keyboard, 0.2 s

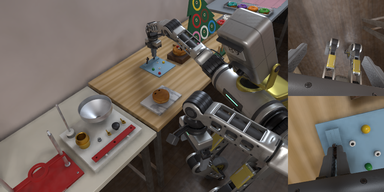R -8 852 1349, 0 100 0, 71 0 -71, 5. L 100 627 408, 0 100 0, -35 0 94, 110. Base. Camera 909, -6 67 74, 100 9 0

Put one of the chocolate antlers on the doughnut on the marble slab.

-
